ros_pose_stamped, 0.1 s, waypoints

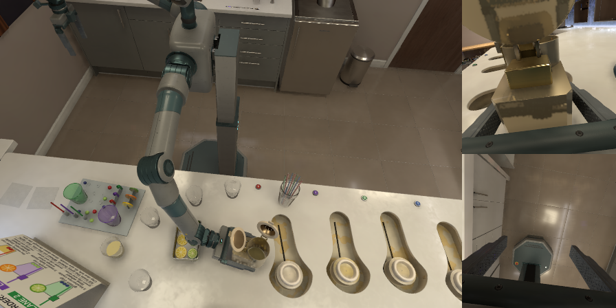R 621 1 396, 0 0 -100, 0 -100 0, 128. L -310 827 60, -96 15 -25, 16 99 0, 112. Base. Camera -222 1100 1202, 4 -55 -83, -100 -9 1
right_pose: {position: {x: 0.6209, y: 0.0011, z: 0.3962}, orientation: {x: 1.000, y: 0.000, z: -0.001, w: 0.001}}
right_gripper: {position: 0.1280}
left_pose: {position: {x: -0.3096, y: 0.8273, z: 0.0602}, orientation: {x: -0.063, y: -0.789, z: -0.048, w: 0.609}}
left_gripper: {position: 0.1117}
base: {forward: 0.0000, left: 0.0000, turn_left: 0.000}

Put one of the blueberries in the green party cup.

right_pose: {position: {x: 0.6205, y: 0.0011, z: 0.3965}, orientation: {x: 1.000, y: 0.000, z: -0.001, w: 0.001}}
left_pose: {position: {x: -0.3028, y: 0.8260, z: 0.0623}, orientation: {x: -0.064, y: -0.791, z: -0.049, w: 0.607}}
base: {forward: 0.0001, left: -0.0002, turn_left: 0.001}
